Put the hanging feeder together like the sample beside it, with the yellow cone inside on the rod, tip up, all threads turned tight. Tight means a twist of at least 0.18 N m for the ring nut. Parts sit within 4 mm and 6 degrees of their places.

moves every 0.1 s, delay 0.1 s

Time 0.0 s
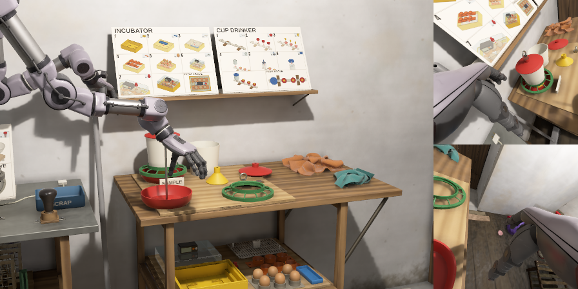C512 R473616691506600503597495474096t515488623i526605624m505606625r484606622l460602603e384542647 L394574769511599505468509406096t515512623i526395624m505394625r484394622l460398603e301552742

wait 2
Rr501490501l500498501
Rr504458494l505476507
Rr505437467l511447495
Rr503450447l512440467
Rr501479458l507463454
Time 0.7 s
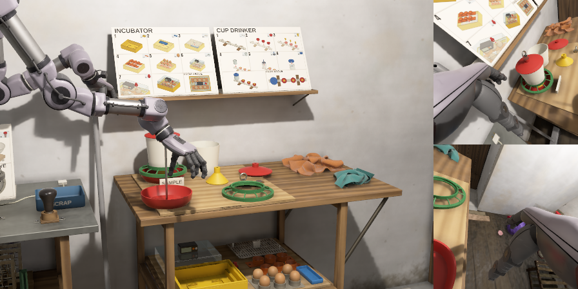C512 R473616691506600503597495474096t515488623i526605624m505606625r488561613l466574609e384542647 L394574769511599505468509406096t515512623i526395624m505394625r484394622l460398603e301552742

Rr500497480l501491466
Rr500499493l499502485
Rr500500495l500501494
R501500500
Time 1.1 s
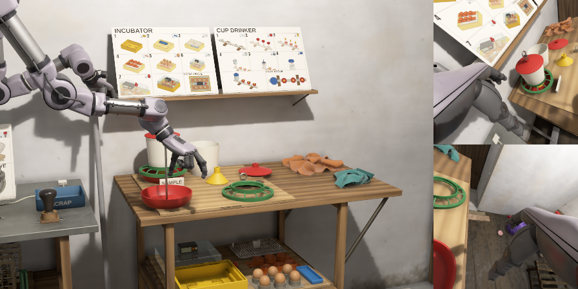C512 R473616691506600503596495474096t515488623i526605624m505606625r489539570l473538563e384542647 L394574769511599505468509406096t515512623i526395624m505394625r484394622l460398603e301552742

R503499500500499498500
R507496500500499496500
R512494500500498493500
R517491500500496490500
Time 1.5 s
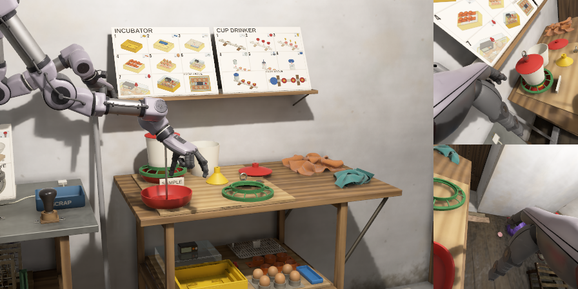C512 R476615691510599504597491475096t515488623i526605624m505606625r489540566l473538560e384542647 L394574769511599505468509406096t515512623i526395624m505394625r484394622l460398603e301552742

R520489501500494487500
R523486502500493485500
R525482505500492483500
R525479507500490482500
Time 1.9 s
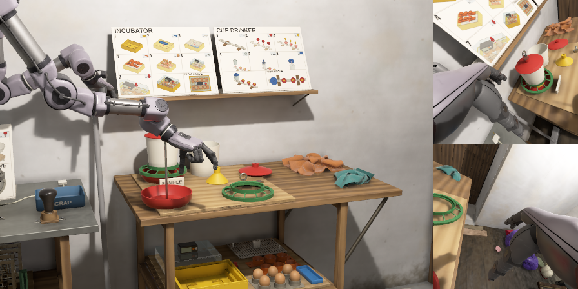C512 R484610691526596505595475483096t515488623i526605624m505606625r489540566l473538560e385542646 L394574769511599505468509406096t515512623i526395624m505394625r484394622l460398603e301552742

R524477510500487480500
R521475513499484480500
R518473518499481479500
R513473521499478480500
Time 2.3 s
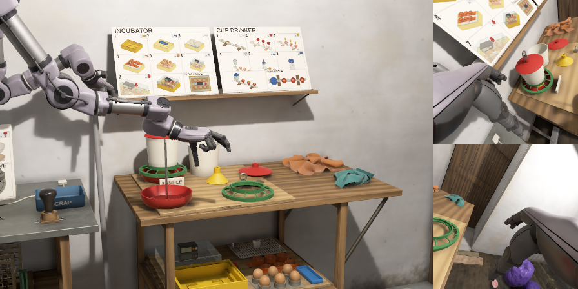C512 R496598697553584513584446504096t515488623i526605624m505606625r489540566l473538560e387542645 L394574769511599505468509406096t515512623i526395624m505394625r484394622l460398603e301552742

R506475524499475481500
R499477525499473483500
R492477528498469484500
R485480527497468487500
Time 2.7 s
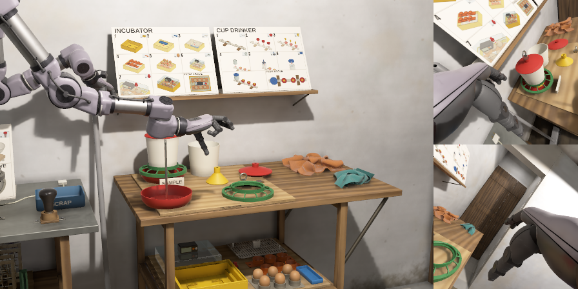C512 R498587708565568535559427533096t515488623i526605624m505606625r489540566l473538560e389541644 L394574769511599505468509406096t515512623i526395624m505394625r484394622l460398603e301552742

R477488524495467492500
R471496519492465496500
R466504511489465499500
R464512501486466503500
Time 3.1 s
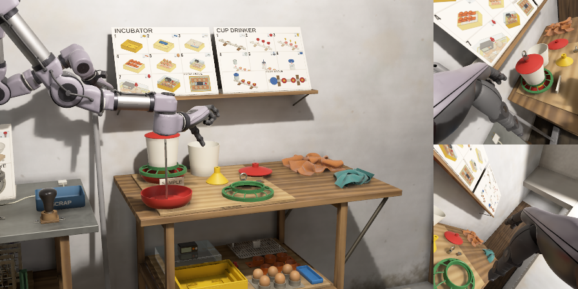C512 R487583719548566557527427562096t515488623i526605624m505606625r489540566l473538560e391540643 L394574769511599505468509406096t515512623i526395624m505394625r484394622l460398603e301552742

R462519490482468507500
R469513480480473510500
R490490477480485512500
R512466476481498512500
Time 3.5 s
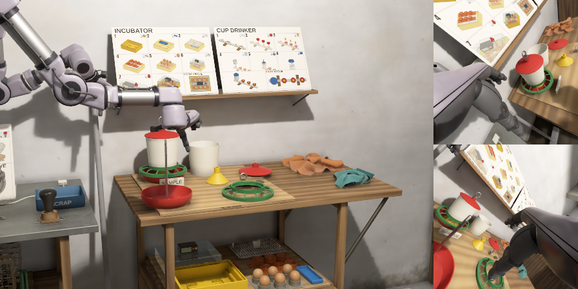C512 R473590715520582554503444583096t515488623i526605624m505606625r489540566l473538560e393539642 L394574769511599505468509406096t515512623i526395624m505394625r484394622l460398603e301552742

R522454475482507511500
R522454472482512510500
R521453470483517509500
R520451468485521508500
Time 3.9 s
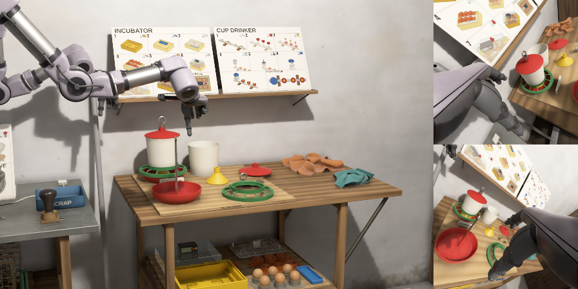C512 R479574702507595529515470594096t515488623i526605624m505606625r489540566l473538560e397536644 L394574769511599505468508406096t515512623i526395624m505394625r484394622l460398603e301552742

R515454469488523507500
R513455469490524505500
R510458472492524504500
R507460473493524503500
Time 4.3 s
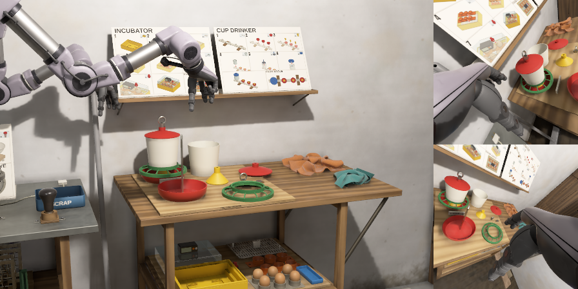C512 R485555688503600509547491588096t515488623i526605624m505606625r489540566l473538560e400533645 L394574769511599505468508406096t515512623i526395624m505394625r484394622l460398603e301552742

R504465476495521502500
R503470480497519502500
R502475483499517501500
R501481487499513500500
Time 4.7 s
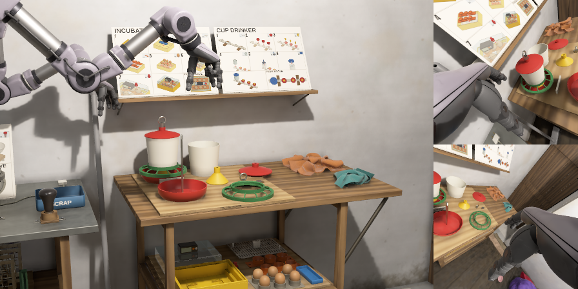C512 R487540677500600501573499568096t515488623i526605624m505606625r489540566l473538560e402531647 L394574769511599505468509406096t515512623i526395624m505394625r484394622l460398603e301552742

R500486490499509500500
R500492495500505500500
R500496498500502500500
hold
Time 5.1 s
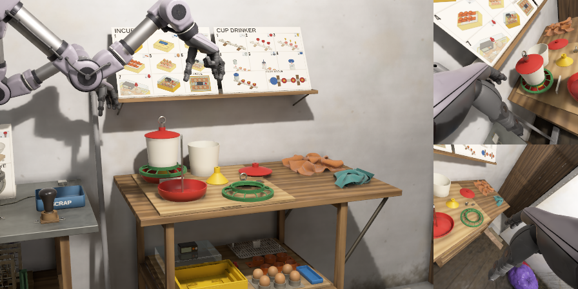C512 R487534672500600500582500557096t515488623i526605624m505606625r489540566l473538560e403530647 L394574769511599505468509406096t515512623i526395624m505394625r484394622l460398603e301552742

hold
hold
L497500494
L493500486
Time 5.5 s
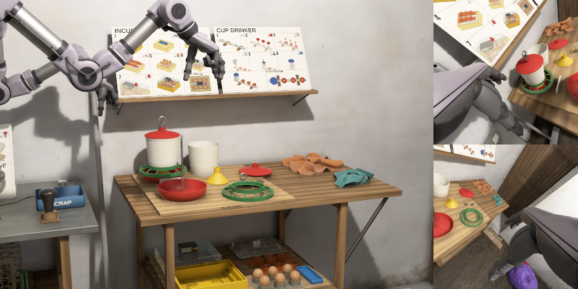C512 R487534672500600500582500557096t515488623i526605624m505606625r489540566l473538560e403530647 L394574769511599505468509406096t515512623i526395624m505394625r484394622l460398603e301552742

L489501477
L486500470
L485500468
L485500471
